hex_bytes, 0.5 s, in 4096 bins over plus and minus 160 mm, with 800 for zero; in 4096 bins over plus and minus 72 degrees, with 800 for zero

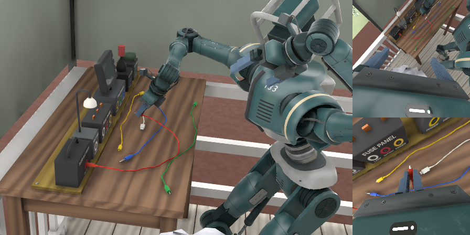R -77 835 1618, -47 86 19, 38 0 92, 11. L 221 446 1099, -54 67 51, 84 39 37, 110. Base. Camera 1747, 3 46 89, 100 -7 0

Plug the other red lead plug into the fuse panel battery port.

92E551ACC8B78016B9FEE800800800800800800000800800800
